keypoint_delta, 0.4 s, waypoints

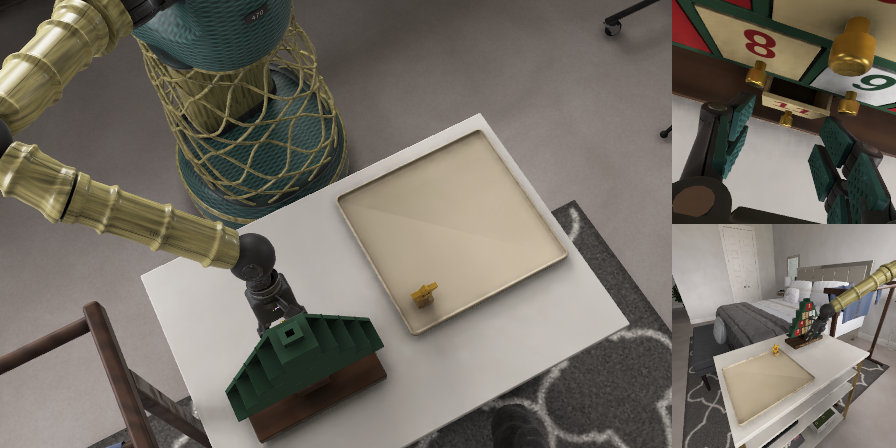R -178 1422 398, 21 90 -39, -89 0 -46, 62. Base. Camera 1491, -6 91 41, 100 6 0

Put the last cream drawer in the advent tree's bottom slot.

R495501509 B500500500
